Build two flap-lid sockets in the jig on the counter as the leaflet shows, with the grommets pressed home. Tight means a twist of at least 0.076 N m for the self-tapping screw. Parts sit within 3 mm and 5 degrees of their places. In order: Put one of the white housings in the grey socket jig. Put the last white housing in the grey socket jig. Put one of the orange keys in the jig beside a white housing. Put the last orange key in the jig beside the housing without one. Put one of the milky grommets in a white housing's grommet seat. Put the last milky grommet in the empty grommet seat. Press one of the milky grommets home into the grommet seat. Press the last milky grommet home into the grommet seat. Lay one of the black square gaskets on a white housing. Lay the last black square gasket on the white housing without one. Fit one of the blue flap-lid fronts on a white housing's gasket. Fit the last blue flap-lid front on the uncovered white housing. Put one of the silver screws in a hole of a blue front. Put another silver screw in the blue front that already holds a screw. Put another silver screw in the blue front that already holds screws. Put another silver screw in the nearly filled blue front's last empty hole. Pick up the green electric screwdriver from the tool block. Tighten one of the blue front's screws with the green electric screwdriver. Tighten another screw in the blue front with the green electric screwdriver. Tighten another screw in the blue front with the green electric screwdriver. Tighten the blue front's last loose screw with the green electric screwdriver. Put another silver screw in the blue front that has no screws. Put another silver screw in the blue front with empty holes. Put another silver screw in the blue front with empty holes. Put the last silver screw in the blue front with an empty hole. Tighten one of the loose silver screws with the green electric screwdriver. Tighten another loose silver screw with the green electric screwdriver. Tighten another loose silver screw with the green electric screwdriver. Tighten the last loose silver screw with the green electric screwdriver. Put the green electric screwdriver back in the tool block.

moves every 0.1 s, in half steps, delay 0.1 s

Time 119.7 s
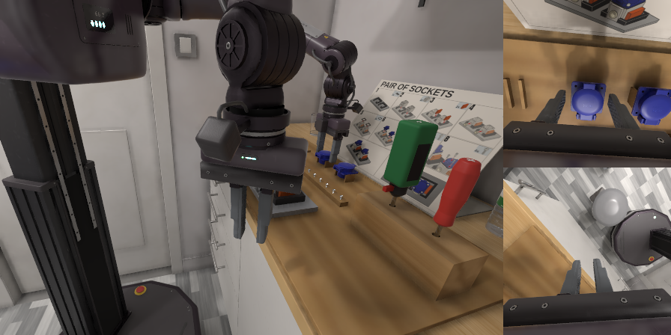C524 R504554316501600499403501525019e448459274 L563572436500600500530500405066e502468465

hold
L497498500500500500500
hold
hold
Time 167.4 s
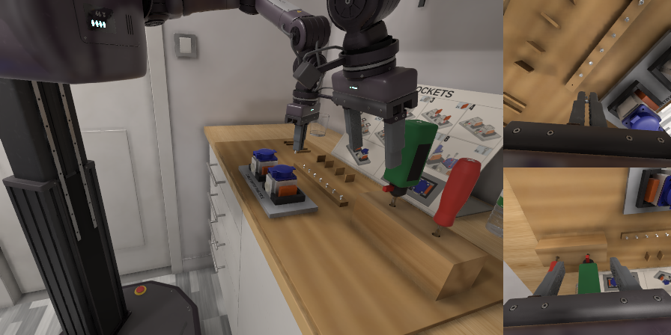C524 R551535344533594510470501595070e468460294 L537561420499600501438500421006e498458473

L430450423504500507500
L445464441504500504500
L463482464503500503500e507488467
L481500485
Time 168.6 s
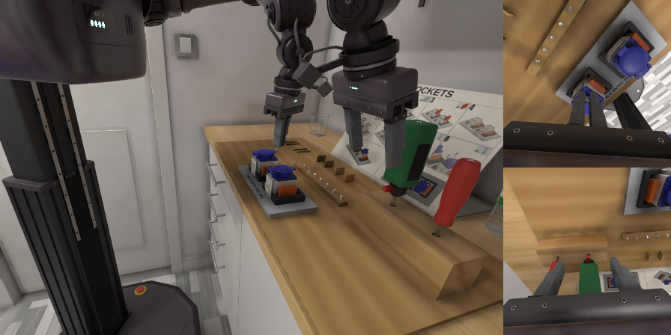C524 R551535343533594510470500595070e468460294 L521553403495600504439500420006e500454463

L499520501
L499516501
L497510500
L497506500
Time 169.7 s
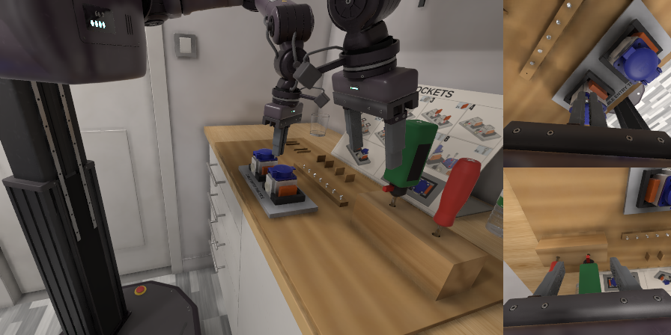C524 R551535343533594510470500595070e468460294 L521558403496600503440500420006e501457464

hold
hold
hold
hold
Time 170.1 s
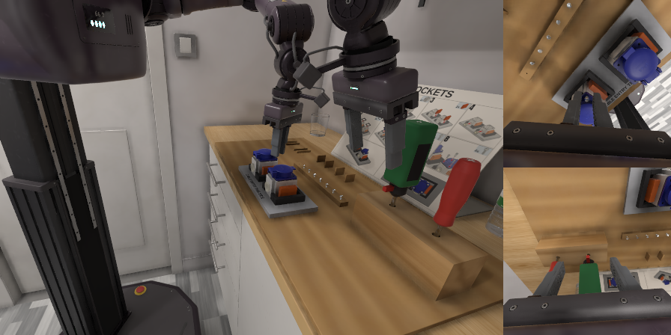C524 R551535343533594510470500595070e468460294 L521558403496600503440500420017e501457464

hold
L499482501
L503466503501494499500
L516476512500476497500
L526498525500456497500
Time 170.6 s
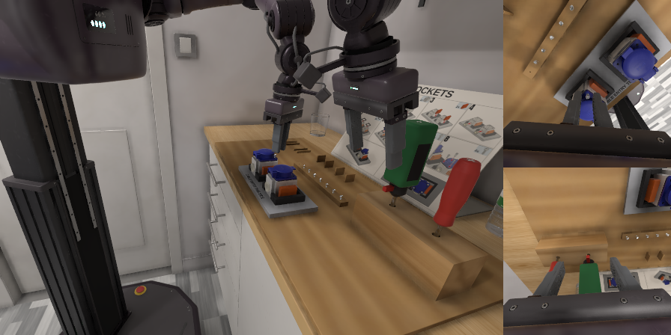C524 R552535343532594510470500595070e468460294 L522555403496600504442501419017e500456464

L537518533500438497500
L546530539500428497500
L550536540501424496500e502528510
L549536539500424494500e502528507
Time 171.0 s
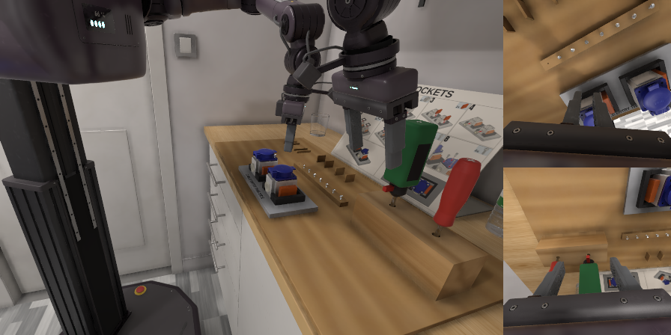C524 R551535343533594510470500595070e468460294 L530558410497600502482501402017e500460469

L546534539499424496500e500532508
L544532538499428496500e501532501
L534526531500444497500
L523516519500462497500
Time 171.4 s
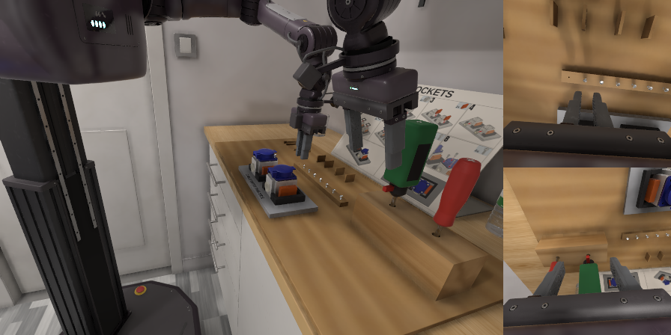C524 R551535343532594510470501595070e468460294 L541566418499600500540501408017e500466471

L510508510500480497500
hold
hold
hold
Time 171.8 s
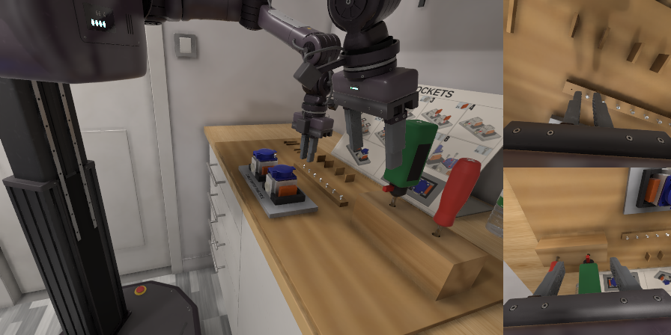C524 R552535343532594510470501595070e468460294 L545569421500600500556500417017e500469472

L499506499
L499516499
L497520497
L499516499
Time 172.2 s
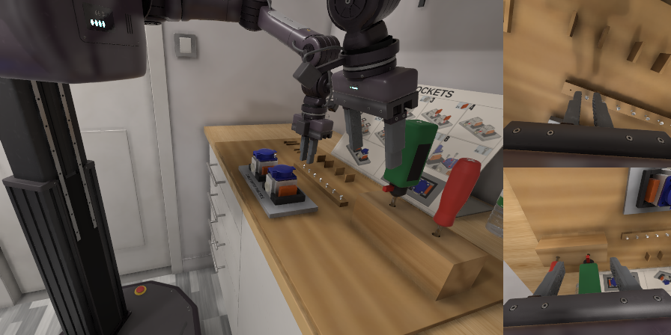C524 R551535343533594510470501595070e468460294 L545571421500600500556500417017e500470471

L497508500
hold
hold
L497498500500500500483
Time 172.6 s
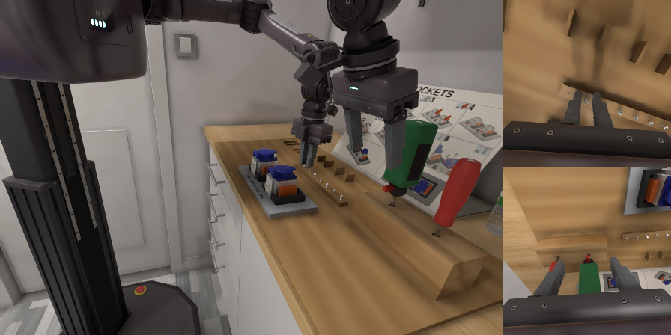C524 R551535343533594510470501595070e468460294 L545573421500600500556500417017e500471471

hold
hold
hold
hold
hold
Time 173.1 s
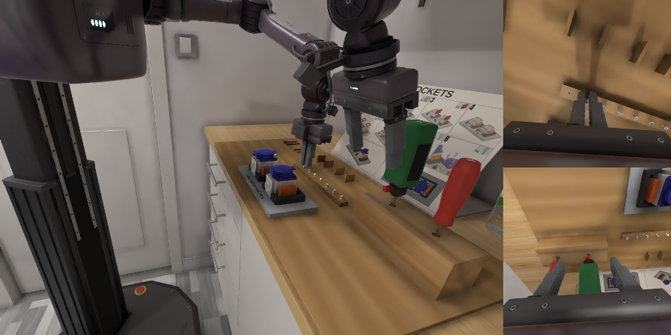C524 R551535343533594510470501595070e468460294 L545573421500600500556500417006e500471471

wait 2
L496482499
L496464499
L486452497499492501500
L472448495499482501500
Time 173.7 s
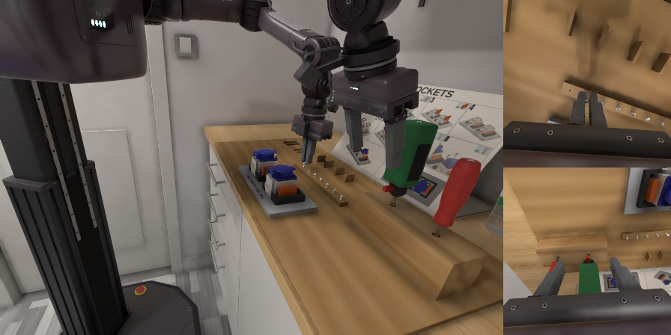C524 R552535343532594510470500595070e468460294 L545569421500600500556500417006e500469472

L443446490496460501500e486480526
L418444484494440503500e479472538
L404444482494432506500e478470537
L405448480493432507500e478470531
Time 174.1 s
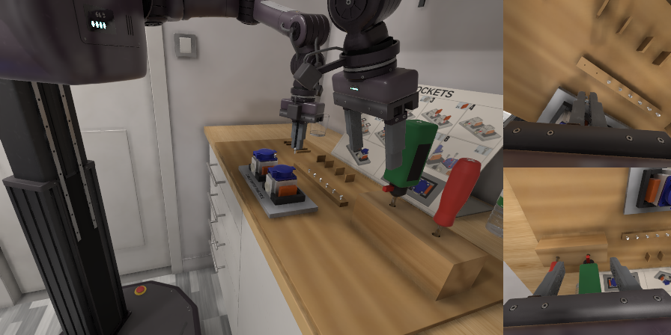C524 R552535343532594510470500595070e468460294 L534558419500600497577498437006e496464480

L426466484494448506500e483482523
L453484491499468504500e494490506
L479500493500484503500e501488496
L493510496499494501500e504492490
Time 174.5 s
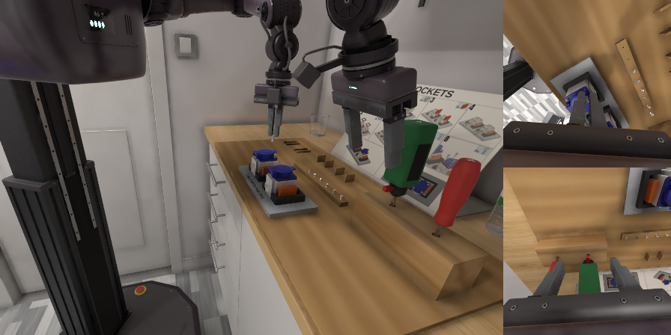C524 R551535343533594510470501595070e468460294 L518550416498600493596499472006e492459486

hold
hold
hold
L496508499499502499500
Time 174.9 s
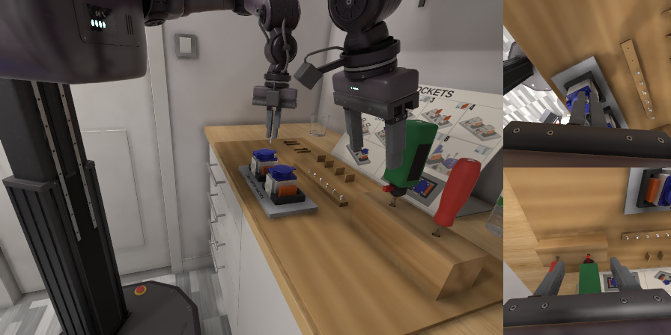C524 R552535343532594510470500595070e468460294 L517551415498600492597500474006e492458485

L497520497499502496500
L499522499
L499520499
L499516499
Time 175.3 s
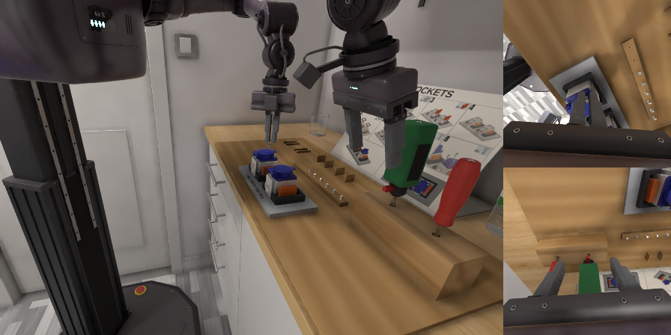C524 R551535343533594510470501595070e468460294 L517555415499600492596498473006e492460485

L496512499
L496508499
L497506500
hold
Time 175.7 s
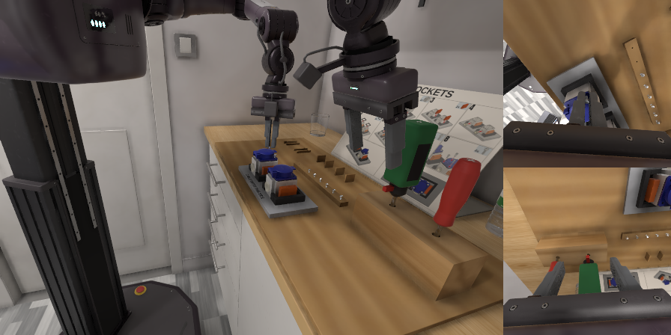C524 R551535343532594510470501595070e468460294 L517558415499600492596498473006e493461485

hold
hold
L499498499499500499511
hold
hold
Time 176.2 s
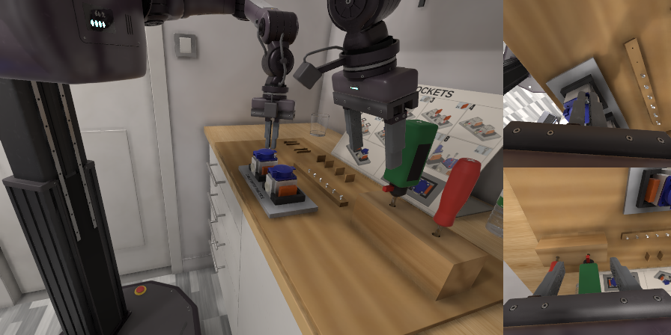C524 R551535343532594510470501595070e468460294 L517558415500600491596498473006e493461485

hold
hold
hold
hold
hold
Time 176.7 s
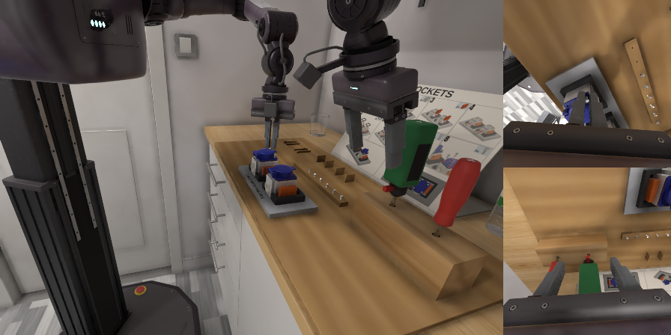C524 R551535343532594510470501595070e468460294 L517558415500600491596498473014e492462485

hold
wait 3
L497482500
L501466501501496501500
L516472507501480501500
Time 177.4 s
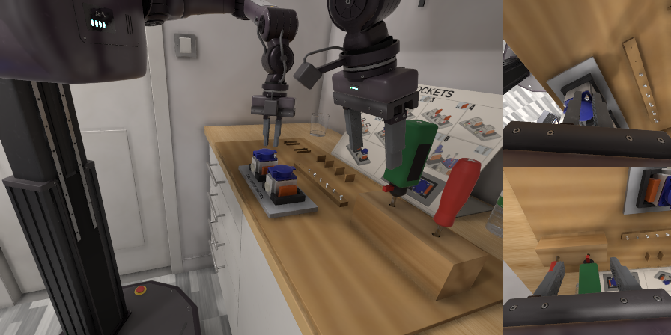C524 R552535343532594510470501595070e468460294 L517556415500600491596498474017e492461485

L531490511503464503500
L550510515504448504500
L560524516506434503500e519514471
L562532510506430503500e525518460
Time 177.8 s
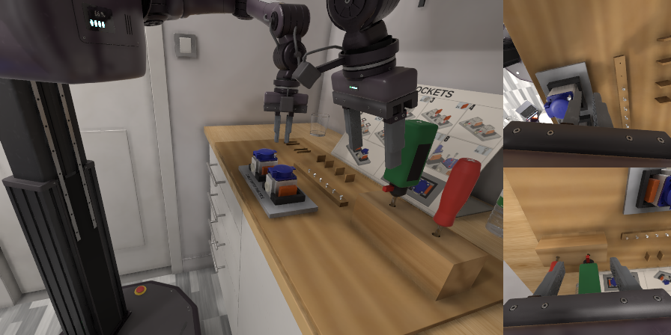C524 R551535343533594510470501595070e468460294 L526555418500600494600501506017e493461484

L559536499506430503500e529524450
L554540488506430503500e530528443
L548540479506434500500
L535532481504448499500
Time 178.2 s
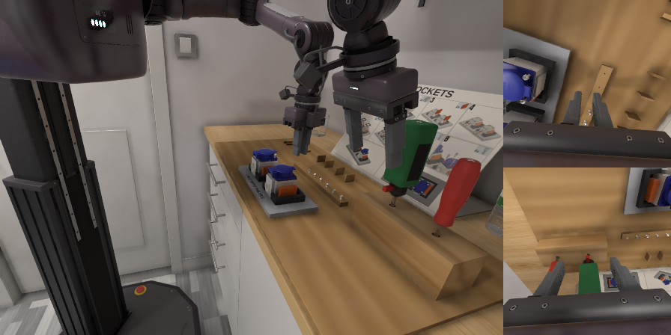C524 R552535343532594510470501595070e468460294 L540564417499600498582502557017e498466475

L521520487503466500500
L508508494501484499500
hold
L497498500
